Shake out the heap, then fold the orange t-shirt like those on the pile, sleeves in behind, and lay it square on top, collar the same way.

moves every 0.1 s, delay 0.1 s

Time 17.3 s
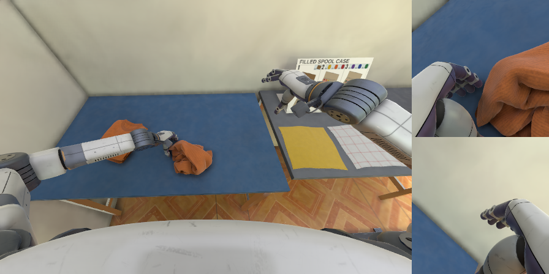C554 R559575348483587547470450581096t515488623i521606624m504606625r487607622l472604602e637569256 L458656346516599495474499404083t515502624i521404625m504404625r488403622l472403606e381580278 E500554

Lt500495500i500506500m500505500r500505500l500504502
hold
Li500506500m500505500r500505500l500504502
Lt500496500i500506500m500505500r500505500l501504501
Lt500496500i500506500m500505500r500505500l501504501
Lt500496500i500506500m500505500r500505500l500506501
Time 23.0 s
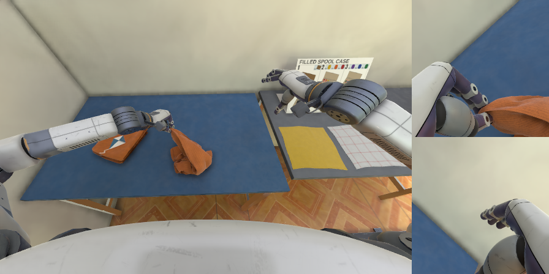C554 R559575348483587547470450581096t515488623i521606624m504606625r487607622l472604602e637569256 L463621349521597509466515407000t515464625i521450626m507452626r488453622l472413610e375568277 E500554

hold
hold
hold
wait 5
L502490501502501499500
L504480502503501498500
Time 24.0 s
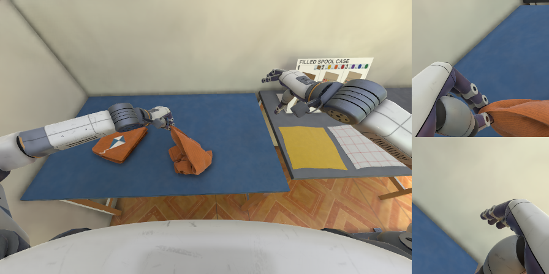C554 R559575348483587547470450581096t515488623i521606624m504606625r487607622l472604602e637569256 L463618350521597510466517408000t515464625i521450626m507452626r488453622l472413610e375566277 E500554

L505473502504502498500
L505473502504502498500
L505472502504502498500
L505470503505502498500
L505468502505502498500
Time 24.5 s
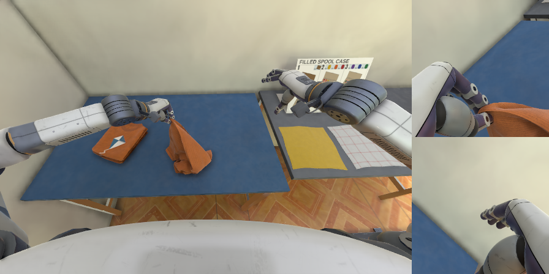C554 R559575348483587547470450581096t515488623i521606624m504606625r487607622l472604602e637569256 L466606351525596515464523410000t515464625i521450626m507452626r488453622l472412610e374564277 E500554

L506466502505502497500
L506463503505502497500e498486502
L507462503506503497500
L507459503507503497500
L507457503507503497500
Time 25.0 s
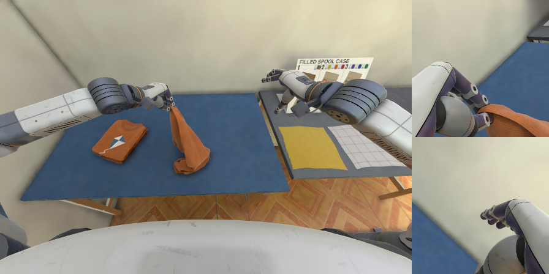C554 R559575348483587547470450581096t515488623i521606624m504606625r487607622l472604602e637569256 L469589352529593522462533414000t515464625i521450626m507452626r488453622l472412610e374558277 E500554

L507454503507503497500
L507452503507503497500
L507451503507503496500
L507450503508503496500
L506449503507503496500e502483505
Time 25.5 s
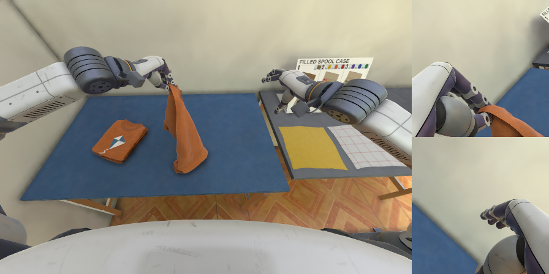C554 R559575348483587547470450581096t515488623i521606624m504606625r487607622l472604602e637569256 L472566354535588532460545420000t515464625i521450626m507452626r488453622l472412610e374553279 E500554

L506448503507503496500
L506448503507503496500
L507450502507503496500
L506450503506503496500
L505451503506503496500
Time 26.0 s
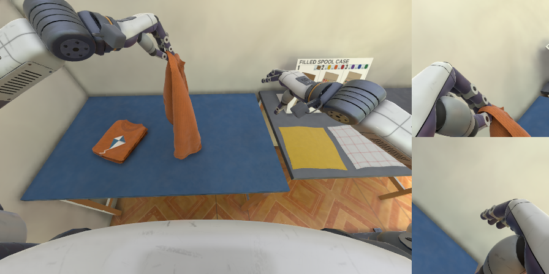C554 R559575348483587547470450581096t515488623i521606624m504606625r487607622l472604602e637569256 L476541356543581540459557429000t515464625i521450626m507452626r488453622l472412610e376546283 E500554

L505453503506502496500
L504455502506502496500e507484507
L505457501505502496500
L504459502505502497500
L504462502505502497500
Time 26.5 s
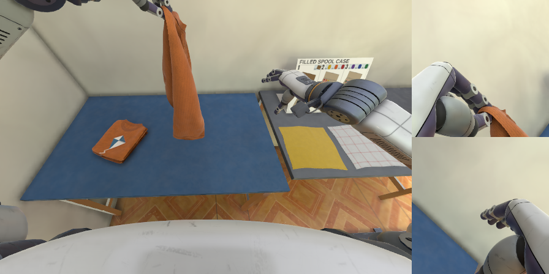C554 R559575348483587547470450581096t515488623i521606624m504606625r487607622l472604602e637569256 L478518357550574545460566436000t515464625i521450626m507452626r488453622l472412610e379538287 E500554

L503465502505502497500
L503467501504502497500
L502469501504501497500
L502470501504501498500
L502472501504501498500
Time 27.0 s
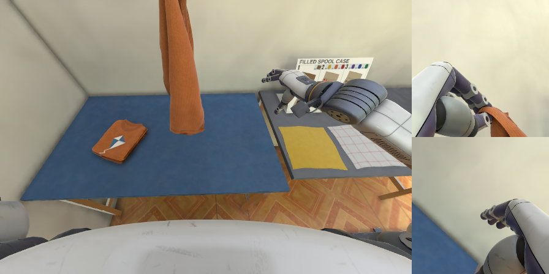C554 R559575348483587547470450581096t515488623i521606624m504606625r487607622l472604602e637569256 L480501358554568549461572442000t515464625i521450626m507452626r488453622l472412610e384533291 E500554

L502473501503501498500
L502476501503501498500e505491503
L501484500502501498500e503492501
L501493500
hold
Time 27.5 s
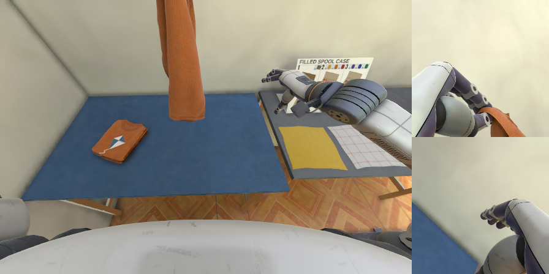C554 R559575348483587547470450581096t515488623i521606624m504606625r487607622l472604602e637569256 L481488358557564551463576447000t515464625i521450626m507452626r488453622l472412610e387529293 E500554

hold
hold
E500498
E500481
E500455
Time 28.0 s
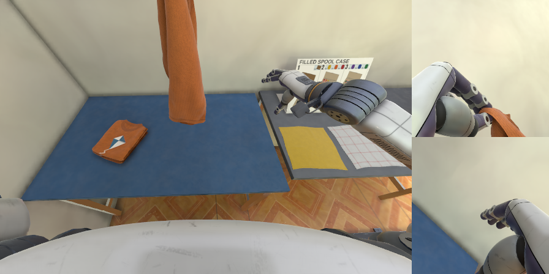C554 R559575348483587547470450581096t515488623i521606624m504606625r487607622l472604602e637569256 L481488359558564551463576447000t515464625i521450626m507452626r488453622l472412610e387529293 E500554

E500430
E500423
E500439
hold
hold
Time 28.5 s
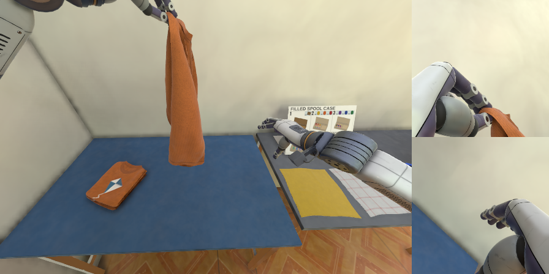C537 R559582344483587547470450581096t515488623i521606624m504606625r487607622l472604602e637576251 L481495354558564551463576447000t515464625i521450626m507452626r488453622l472412610e387536288 E500538

hold
hold
hold
hold
hold
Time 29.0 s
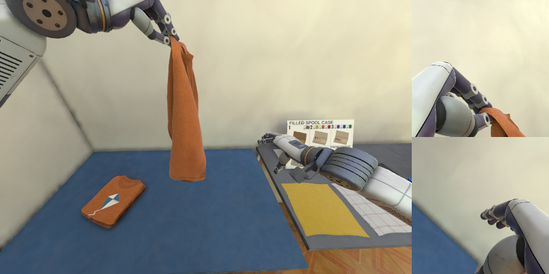C534 R559584343483587547470450581096t515488623i521606624m504606625r487607622l472604602e637577251 L481497353558564551463576447000t515464625i521450626m507452626r488453622l472412610e387537288 E500534

hold
hold
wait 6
R498495500500497501500
R495489501501493502500
R493484502502491502500
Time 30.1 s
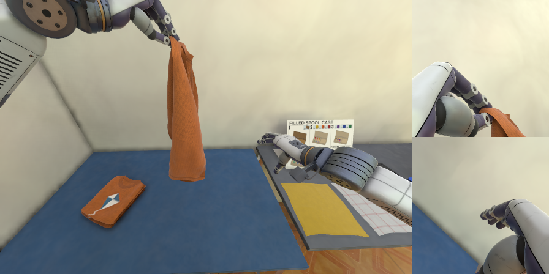C534 R558583343482587547469450581096t515488623i521606624m504606625r487607622l472604602e637577251 L481497353558564551463576447000t515464625i521450626m507452626r488453622l472412610e387537288 E500534

R492483503503489502500
R491482503502488503500
R491480503502487503500
R490477503503485503500
R489476504503484504500
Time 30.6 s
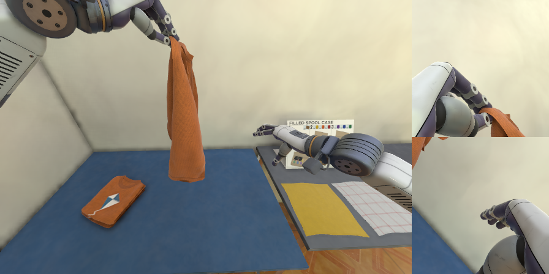C534 R554575344470584545457446572096t515488623i521606624m504606625r487607622l472604602e637574253 L481497353558564551463576447000t515464625i521450626m507452626r488453622l472412610e387537288 E500534

R488474504503483504500
R487473504503482504500
R486471504504481504500
R486472505504481504500
R487473505504482504500
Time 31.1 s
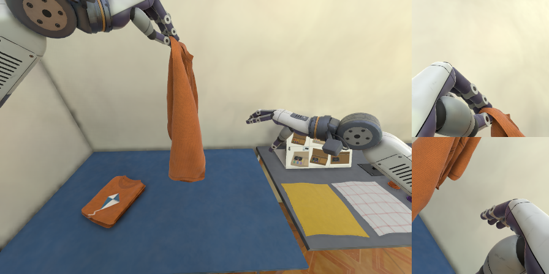C534 R547561346452579538442439554096t515488623i521606624m504606625r487607622l472604602e634576261 L481497353558564551463576447000t515464625i521450626m507452626r488453622l472412610e387537288 E500534

R487474504503483504500
R488476504503485504500
R489478503503486503500
R490481503502487503500
R491482503502488503500
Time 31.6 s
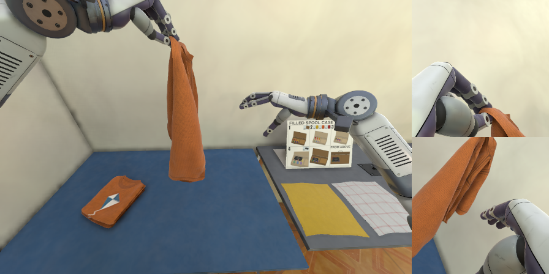C534 R541549347438574527434433532096t515488623i521606624m504606625r487607622l472604602e625579276 L481497353558564551463576447000t515464625i521450626m507452626r488453622l472412610e387537288 E500534

R492484503502490502500
R493486503502491502500
R496491501
hold
R500500500500500500500 L500500499
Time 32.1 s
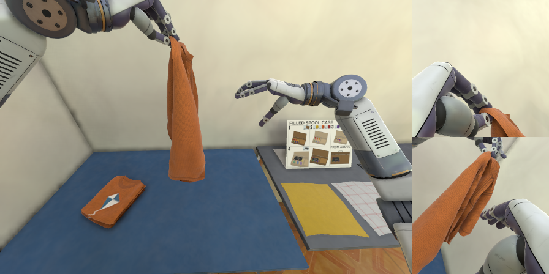C534 R537541348432571519432429519096t515488623i521606624m504606625r487607622l472604602e617579285 L481497353558564551463576447000t515464625i521450626m507452626r488453622l472412610e387537288 E500534

hold
R500500500
R500500500
hold
hold
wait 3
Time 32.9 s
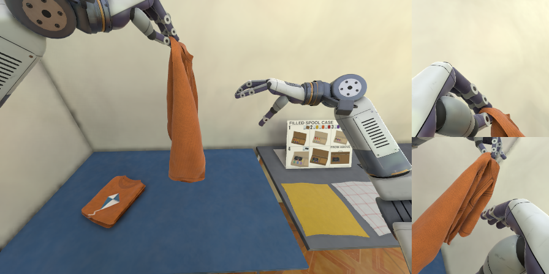C534 R537541348432571518432429519096t515488623i521606624m504606625r487607622l472604602e617579285 L481497353558564551463576447000t515464625i521450626m507452626r488453622l472412610e387537288 E500534

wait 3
L499500499500503501500
L498500499500506501500
L497500499499508501500
L497500499499509501500
L498500498499509501500
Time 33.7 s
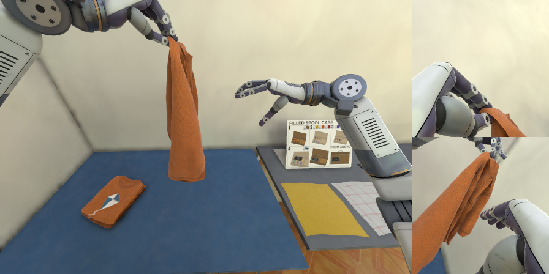C534 R537541348432571519432429519096t515488623i521606624m504606625r487607622l472604602e617579285 L481497353560565546458575450000t515464625i521450626m507452626r488453622l472412610e387538288 E500534

L498499498500510501500
L497499497500511501500
L496499498499512501500
L496500497499512501500
L497500498499513501500
